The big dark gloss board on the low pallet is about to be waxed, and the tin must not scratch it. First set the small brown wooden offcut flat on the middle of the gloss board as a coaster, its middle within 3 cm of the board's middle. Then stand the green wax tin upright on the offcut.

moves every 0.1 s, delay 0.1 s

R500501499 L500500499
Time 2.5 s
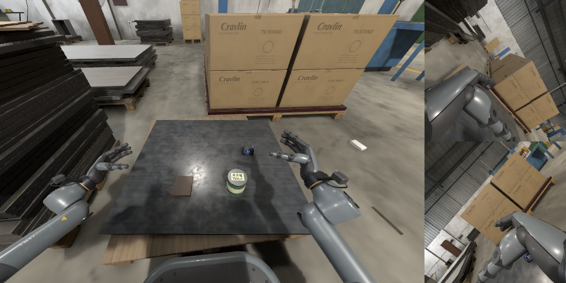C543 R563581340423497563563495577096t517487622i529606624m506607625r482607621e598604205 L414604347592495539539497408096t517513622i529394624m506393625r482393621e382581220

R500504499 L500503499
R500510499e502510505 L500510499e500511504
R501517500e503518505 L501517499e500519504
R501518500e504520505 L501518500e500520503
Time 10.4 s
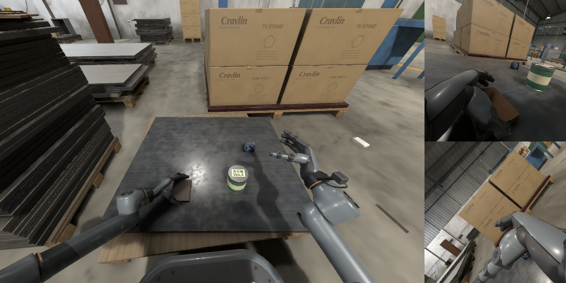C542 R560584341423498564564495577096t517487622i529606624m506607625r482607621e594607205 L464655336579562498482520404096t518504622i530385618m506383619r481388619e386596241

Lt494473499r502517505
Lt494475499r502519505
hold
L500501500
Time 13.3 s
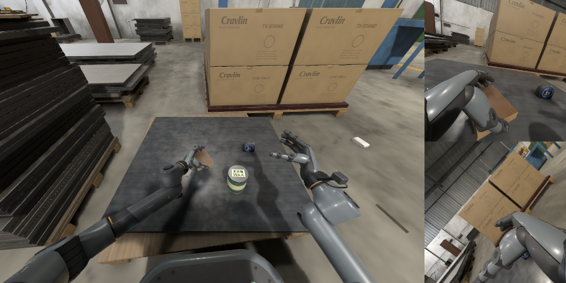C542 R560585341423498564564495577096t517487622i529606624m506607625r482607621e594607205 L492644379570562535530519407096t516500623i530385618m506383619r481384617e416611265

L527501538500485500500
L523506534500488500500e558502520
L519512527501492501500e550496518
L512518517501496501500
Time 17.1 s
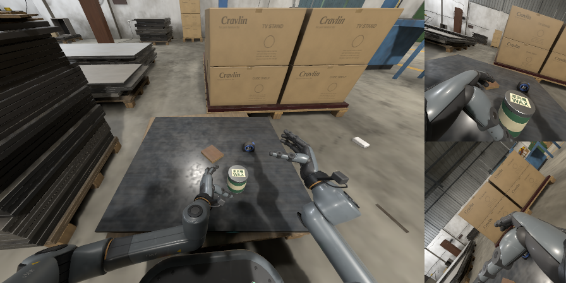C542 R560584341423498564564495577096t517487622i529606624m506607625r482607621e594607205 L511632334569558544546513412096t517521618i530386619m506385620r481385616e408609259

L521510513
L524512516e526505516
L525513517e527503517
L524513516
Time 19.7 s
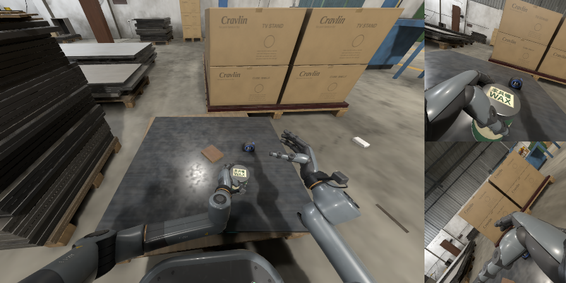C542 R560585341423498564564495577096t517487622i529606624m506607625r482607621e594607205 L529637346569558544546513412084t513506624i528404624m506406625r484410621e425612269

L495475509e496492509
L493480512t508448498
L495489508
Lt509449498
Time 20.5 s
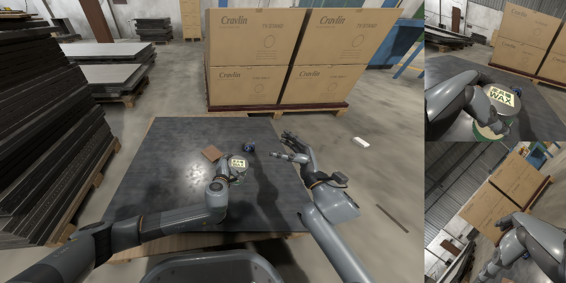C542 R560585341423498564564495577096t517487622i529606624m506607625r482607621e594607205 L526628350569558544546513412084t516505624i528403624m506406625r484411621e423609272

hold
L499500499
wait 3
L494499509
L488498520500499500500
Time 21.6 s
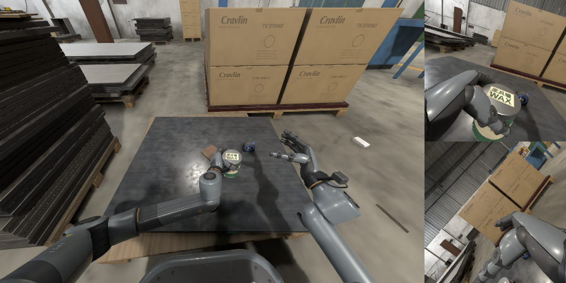C542 R560584341423498564564495577096t517487622i529606624m506607625r482607621e594607205 L518627364568558546548512413084t516505624i528403624m506406625r484411621e420605276

L475497541501497500500e500488512
L474497542501497500500e501488513
L475496540500497500500e503489513
L476497537500497500500e505490512
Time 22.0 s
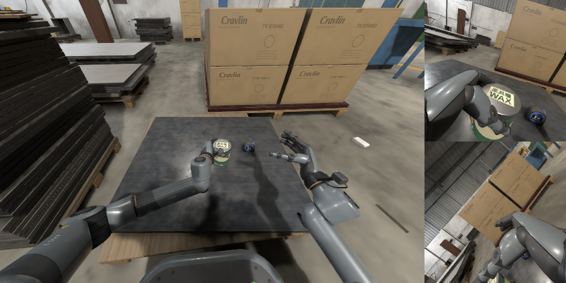C542 R560585341423498564564495577096t517487622i529606624m506607625r482607621e594607205 L507627383566558549552513415084t516505624i528403624m506406625r484411621e420600281

L480502531e508493510
L484508525e510497507
L490514515500499500500t507450498m499517499e511502504
L494518507e512506501
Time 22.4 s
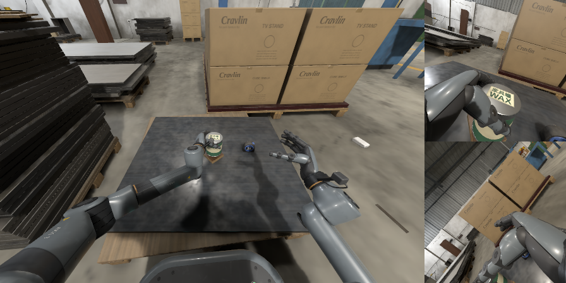C542 R560585341423498564564495577096t517487622i529606624m506607625r482607621e594607205 L499629396565558550553513416084t516505624i528403624m506406625r484411621e423598284

L498517502e511507499
L499511500e509505499
L501505499e507503500
hold
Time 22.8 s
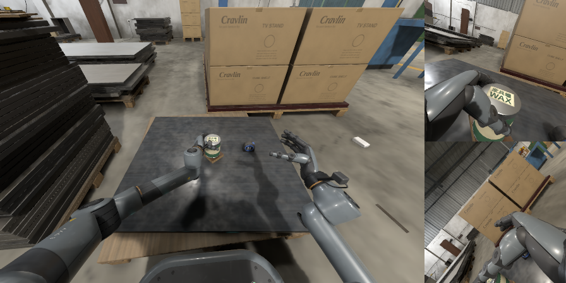C542 R560584340423498564564495577096t517487622i529606624m506607625r482607621e594607205 L498635397564558550554513417084t517506624i528403624m506407625r484411621e425600283

hold
L499501499t504462501i498523501m499513499
Lt501487502i499508501m500504500
L498500499t500501500i500499500m500499500r500499500
L498500498t500501500i500499500m500499500r500498500
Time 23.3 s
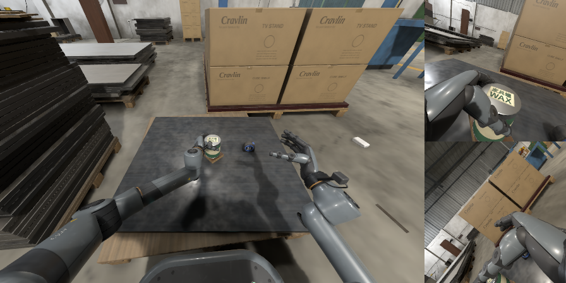C542 R560584341423498564564495577096t517487622i529606624m506607625r482607621e594607205 L498635397564558550554513417088t517508623i528402624m506406625r484411621e425600283

Lt500501500i500499500m500498500r500497500
L498499498i500499500m500498500r500497500
L494497495t500503499i500495500m500493500r499493500
L490494492t500510496i501489498m500486499r498483499
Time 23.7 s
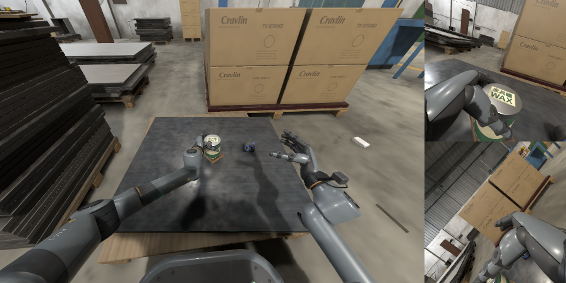C542 R560584341423498564564495577096t517487622i529606624m506607625r482607621e594607205 L497635397564558550554513417092t517510623i529399623m506403625r483407621e424600283

L484491487t500515493i501487495m500483496r498479496
L479488482t500509495i501492496e473495490
L472484478t500502498i500497497m500494497e466492486
L469480475t500499500i500498498e463490483
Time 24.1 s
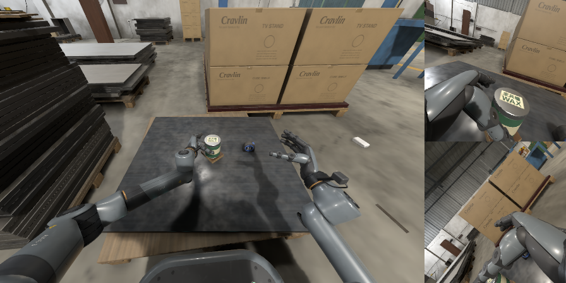C542 R560584341423498564564495577096t517487622i529606624m506607625r482607621e594607205 L489630390564558550554513417096t517522617i530389621m506386621r481386617e415599279

L469477476i500497497m500500499e465487482
L472478477i500497497e469485483
L477482481
L482486486i500498498
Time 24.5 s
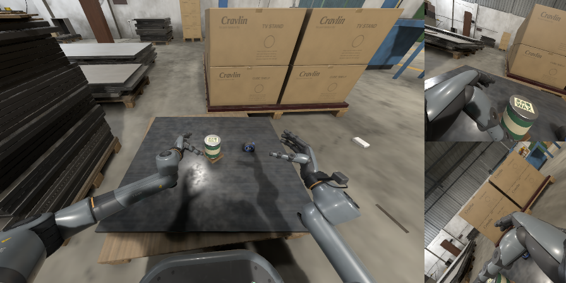C542 R560585341423498564564495577096t517487622i529606624m506607625r482607621e594607205 L475620379564558550554513417096t517521617i530387620m506385620r481385617e396592269

L490493492
hold
hold
hold
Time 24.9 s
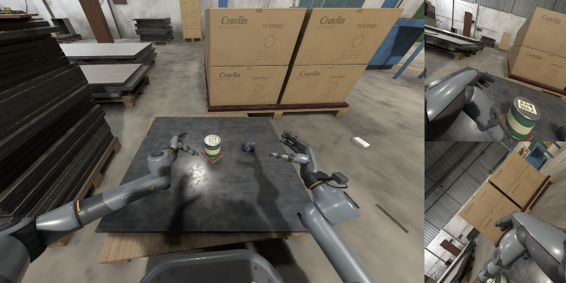C542 R560585341423498564564495577096t517487622i529606624m506607625r482607621e594607205 L472618377564558550554513417096t517521617i530386619m506385620r481385617e393590267

hold
hold
L500500500
hold
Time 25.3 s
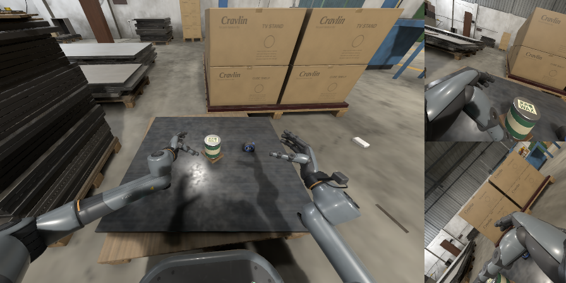C542 R560585341423498564564495577096t517487622i529606624m506607625r482607621e594607205 L472618377564558550554513417096t517521617i530386619m506385620r481385617e393590267

hold
hold
hold
hold
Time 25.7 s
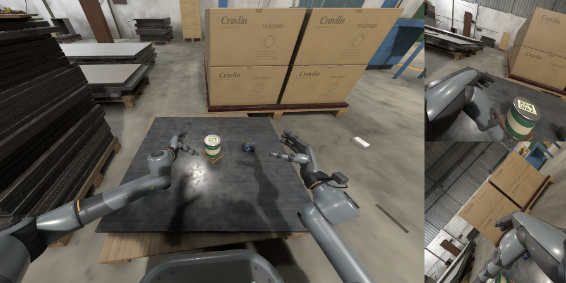C542 R560585341423498564564495577096t517487622i529606624m506607625r482607621e594607205 L472618377564558550554513417096t517521617i530386619m506385620r481385617e393590267

done
